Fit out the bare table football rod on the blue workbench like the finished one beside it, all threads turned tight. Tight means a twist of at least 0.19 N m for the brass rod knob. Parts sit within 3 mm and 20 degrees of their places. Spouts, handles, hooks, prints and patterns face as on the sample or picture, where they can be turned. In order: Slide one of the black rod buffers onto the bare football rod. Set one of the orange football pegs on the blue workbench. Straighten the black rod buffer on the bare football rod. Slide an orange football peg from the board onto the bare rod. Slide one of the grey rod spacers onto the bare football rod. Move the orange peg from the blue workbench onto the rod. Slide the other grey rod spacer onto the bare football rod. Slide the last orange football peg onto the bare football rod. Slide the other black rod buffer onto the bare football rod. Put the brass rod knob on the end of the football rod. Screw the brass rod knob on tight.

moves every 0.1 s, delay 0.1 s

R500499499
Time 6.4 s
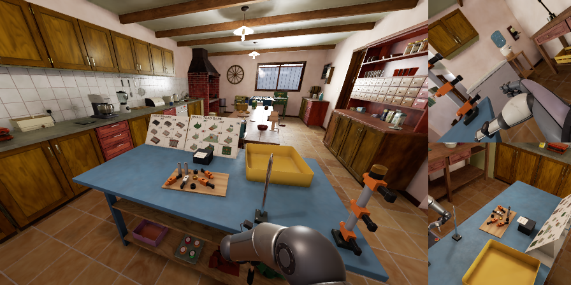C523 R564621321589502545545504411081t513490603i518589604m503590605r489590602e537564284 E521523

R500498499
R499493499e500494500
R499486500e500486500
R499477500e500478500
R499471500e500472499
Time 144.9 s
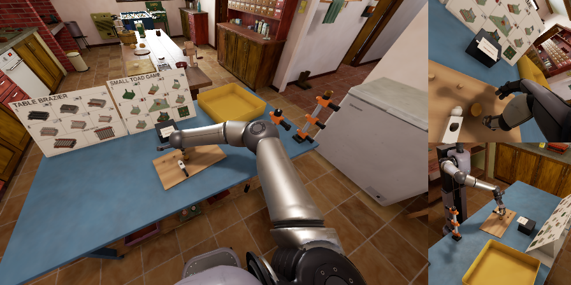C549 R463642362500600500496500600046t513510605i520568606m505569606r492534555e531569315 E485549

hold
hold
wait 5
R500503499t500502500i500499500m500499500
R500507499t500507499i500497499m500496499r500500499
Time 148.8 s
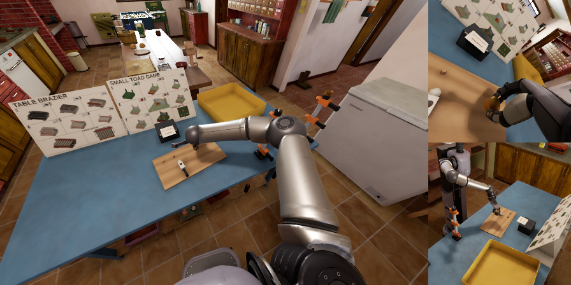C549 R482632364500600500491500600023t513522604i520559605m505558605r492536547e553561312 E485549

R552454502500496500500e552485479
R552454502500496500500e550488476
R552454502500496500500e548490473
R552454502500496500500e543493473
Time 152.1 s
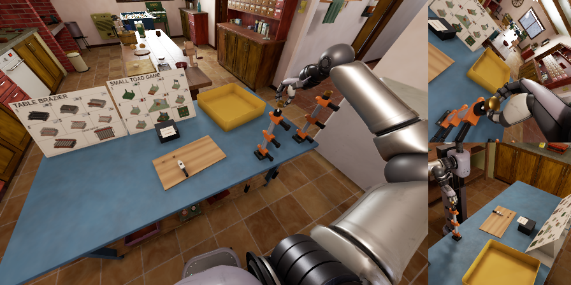C549 R566578369500600500471500596023t513522604i520559605m505558605r492536547e596559281 E485549

R499509499
R499508499
R499508499
R499506499
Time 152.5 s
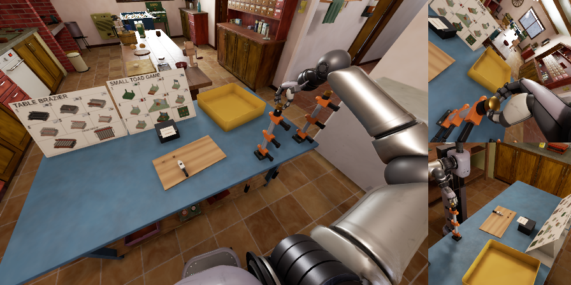C549 R566581369500600500471500596023t513522604i520559605m505558605r492536547e596561280 E485549

R498505499
hold
hold
R499500499
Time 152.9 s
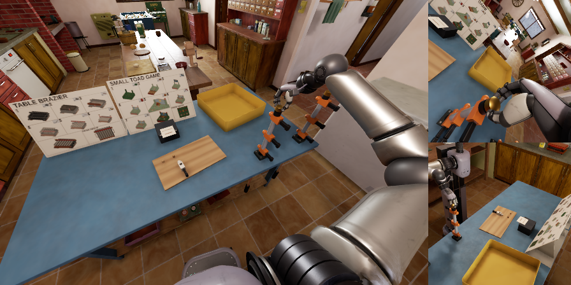C549 R566583369500600500471500596023t513522604i520559605m505558605r492536547e596561280 E485549

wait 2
R499500499500508500500
R498500500500516500500
R498500500500526500500e499501502
R498500500500534500500
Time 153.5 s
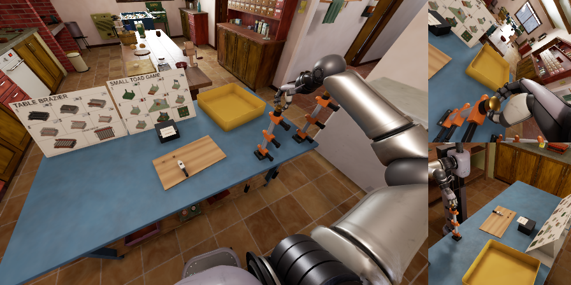C549 R566583370500600500484500599023t512522604i520558605m505558605r492536547e596561280 E485549

R498500500500543500500
R498500500500550500500
R499500500500555500500
R499500500500557500500
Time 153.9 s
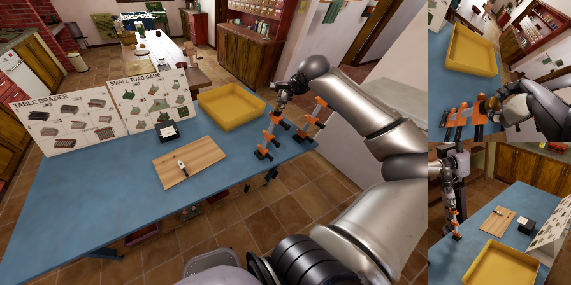C549 R566583370500600499536501593023t512522604i520558605m505558605r492536547e593558284 E485549

R499500500501557499500e473481526
R499500500501556499500
R499499500501552499500
R499500500500545500500t502510498i499495499m500494498
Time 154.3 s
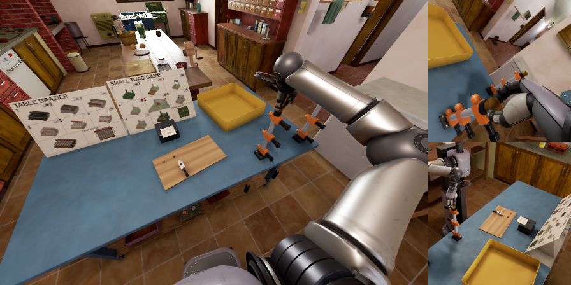C549 R566583370500600500584500554023t512522604i520558605m505558605r492536547e585552292 E485549

R499500500500531500500t501504500i500498500m500498500
Rt500499500i500501500m500501500e487491507
Rt500498500i500503500m500502500
R499500499500502500500t500498500i500504500m500504500
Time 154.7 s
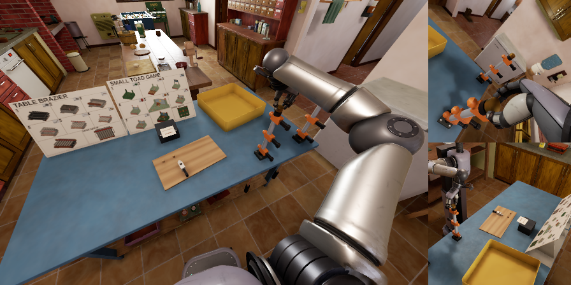C549 R566583370500600500595500530027t511519604i520559605m505559605r492536547e579549295 E485549

R499499499t501498500m500504500
hold
Rt500498500r500500501
Rt500498500r500499504
Rr500498505
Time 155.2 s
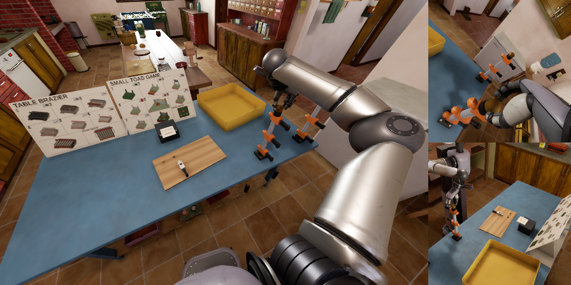C549 R566583369500600500596500529033t512517604i520562605m505563605r492536547e578548295 E485549

Rt501499500i500501500r500498506
Rr500499505
hold
hold
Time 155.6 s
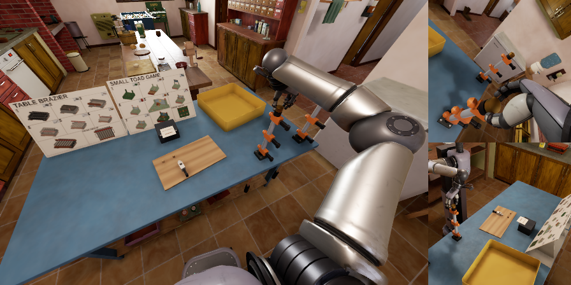C549 R566583369500600500596500529034t513516604i520563605m505563605r492533554e578548295 E485549

R499499499500485500500
R499499499500470500500
R499499499500453500500
R499499498501443500500
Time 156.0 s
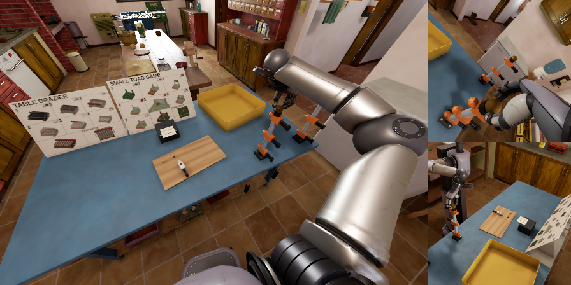C549 R566583370500600499588501547034t513516604i520563605m505563605r492534555e584550291 E485549

R499499498501437500500
R499499498501435500500e531528473
R499498499501434500500
R499499499501434499500
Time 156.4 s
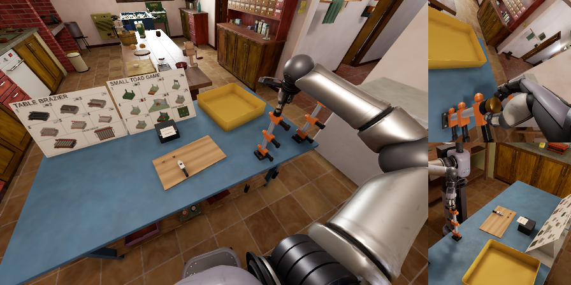C549 R565583369499600499537501593034t513516604i520563605m505563605r492534555e594557283 E485549

R500499500501434499500
R500498500501435500500
R500498500501434500500
R499498500502434500500
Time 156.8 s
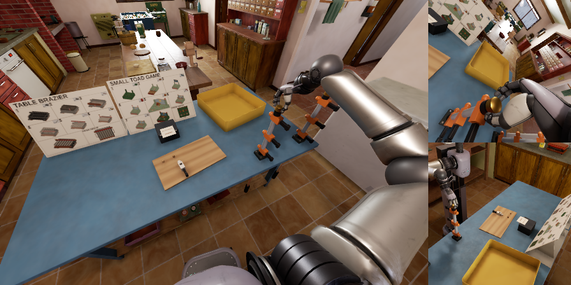C549 R566583369500600498464502593034t513516604i520563605m505563605r492534555e595560281 E485549

R498498500502434501500e476493531
R498499500501434501500t500504500i500496500m500496500
R497499500501439501500t500505500i500495500m500495500
R497499500501447501500t500505500i500495500m500495500
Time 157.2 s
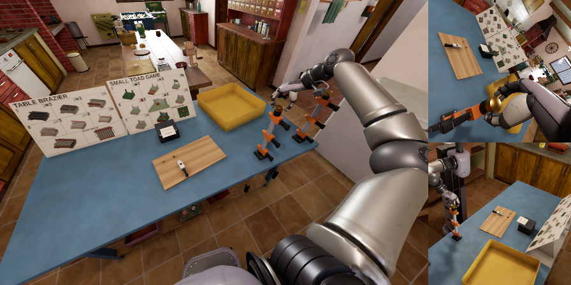C549 R566583369501600499411501545030t513518604i520561605m505561605r492534555e585557293 E485549

R497499499501464501500t500504500i500495500m500501500
R498498498501480501500t500499500i500497500m500501500
Rt500506498m500497499
R500499499501499499500t500513497i499497499m500494498r500500498
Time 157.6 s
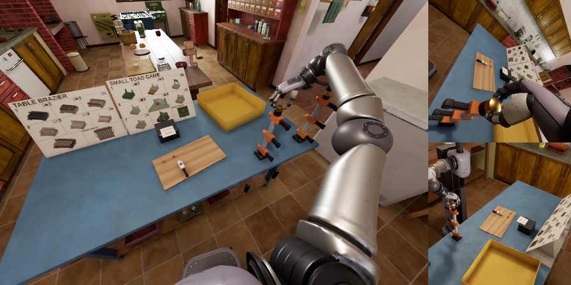C549 R565583369499600500400499507027t513518605i520557605m505560605r492534555e575556301 E485549

R500499499500514499500t500511498
R499499499500531499500t500508499r500500497
R499499499500549500500t500509498i499496499e550508458
R499499499501561500500r500500498
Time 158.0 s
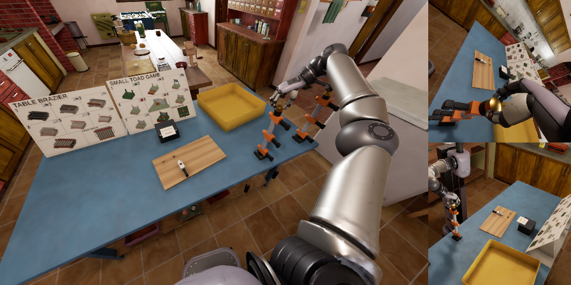C549 R566583370501600499403501525024t513520605i520557605m505558605r492534552e585556294 E485549

R499499499501567501500t500510498i499495499r500500498
R499499499502569501500t500510498m500494499r500500498
R498499499502570501500t500512497i499493498r500500498
R498499499501570501500m499493498r500501498
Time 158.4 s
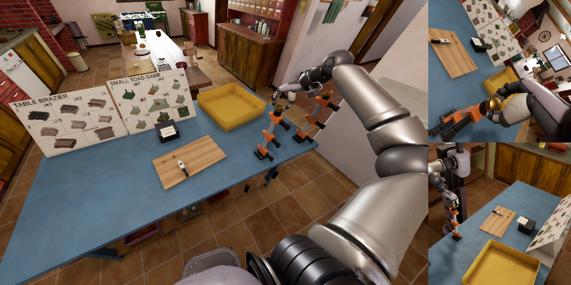C549 R566583369501600499446502584024t513522604i520557605m506558605r492534550e596560281 E485549

R499499500501571501500e499494499
R499499500501571501500t502512497r500501499
R499499500501571500500r500501499
R500498499501571499500e473475525
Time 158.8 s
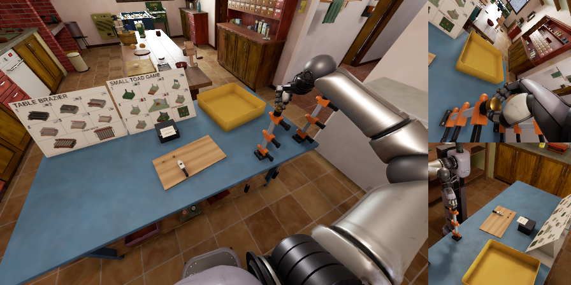C549 R565583369500600499522502598023t513522604i520557605m505558605r492535548e594556283 E485549

R500498499501571499500
R500498499501570499500
R499499499501565499500t499508498i499496499m501495499r500501499
R499499498501556499500t499506498i499497499m500497499
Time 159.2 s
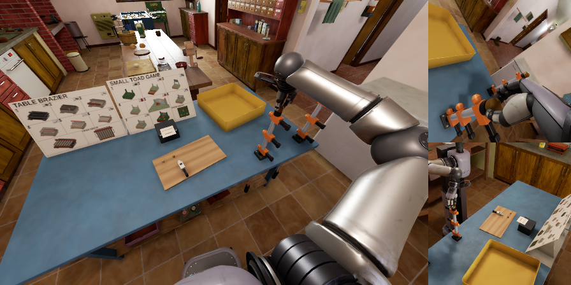C549 R566583370499600499585501553023t514521604i520557605m505558605r492536548e582548292 E485549

R499499498501538499500t500502500i500499500m500499500r499500500e469487518
Rt501500500i500501500m499501500r500499501
R499498498500508500500t501498500i500502500m500502500
Rt500497500i500503500m500503500
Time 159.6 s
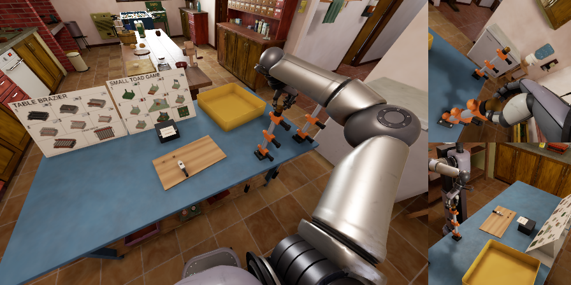C549 R566583369500600500599500514026t514520605i520558605m505559605r491535547e574544297 E485549

Rt500497500i500504500m500504500
Rt500497500i500503500m500502500
Rm500501500r500499504
Rt499499500
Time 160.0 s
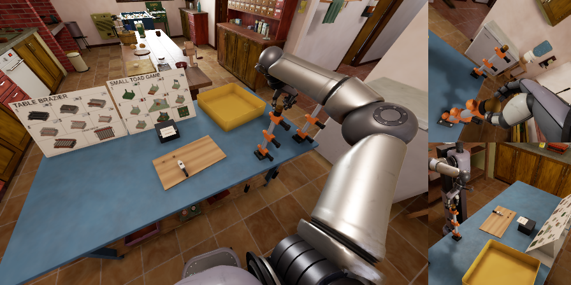C549 R566583370500600500599500512033t514517604i520562605m505562605r492535548e573544297 E485549

R499499499501491500500t499499500r500499505e506495493
R499499499501477500500m501501500r500500504
R499499498500460500500r500500503
R500499498500445500500r500500502
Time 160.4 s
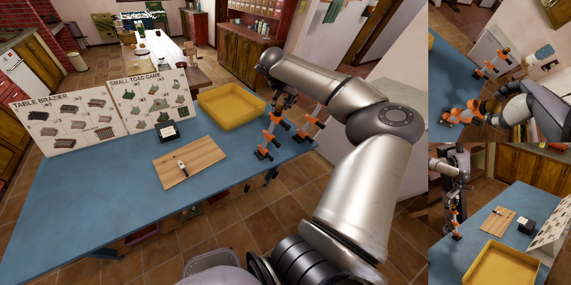C549 R566583370500600500596500526035t513516604i520563605m505563605r492534554e578543293 E485549

R499499498500436500500
R499499498501432500500
R498499499501431500500
R498499499501430500500
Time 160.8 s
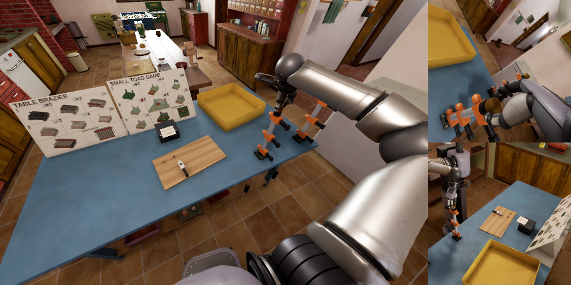C549 R566583370499600499556501583035t513515604i520563605m506563605r492534555e591550283 E485549

R499498499501430500500
R499498500501430499500
R500498500501430500500e502513502
R500499500502430500500
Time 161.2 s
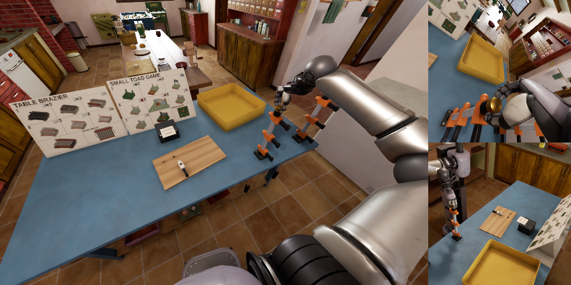C549 R565583369500600498481502598035t513515604i520563605m506563605r492534555e596557280 E485549

R500499500502429500500
R499498500502429500500
R498498500501432501500t500505500i500496500m500495500
R497498500501439501500
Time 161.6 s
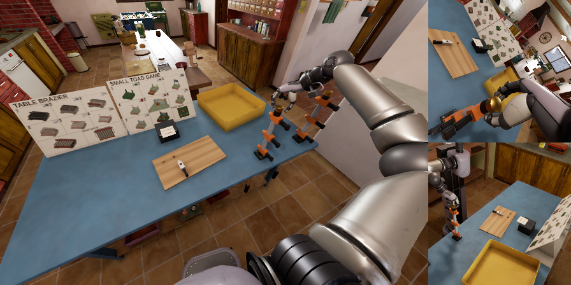C549 R566583369501600499417502555035t513516604i520562605m506563605r492534555e588555289 E485549

R496498500501453502500t500505500i500495500m500495500
R497498499501471501500t500504500i500495500m500501500
R498499498501485501500t500499500i500495500
R499499498i500497500
